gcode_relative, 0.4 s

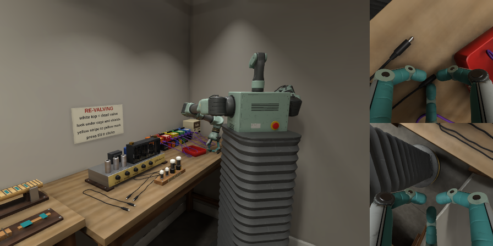R 406 -116 121, -26 23 -94, 71 -62 -34, 19, tips 0 -18 132, 15 9 133, -15 9 133. L 417 149 5, -23 30 -93, -56 74 38, 20, tips 0 18 133, 16 -9 132, -15 -9 133. Base. Camera -1002 527 482, 98 -12 -17, -12 -99 1

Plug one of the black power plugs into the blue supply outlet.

T1 G91 G1 X0.0 Y0.0 Z0.0 A0.0 B0.0 C0.0 S19.8
T2 G91 G1 X11.7 Y-15.5 Z32.5 A-0.5 B-0.5 C0.0 S20.1
T2 M100 (index) -0.3 0.0 0.2
T2 M100 (middle) 0.7 1.1 -0.3
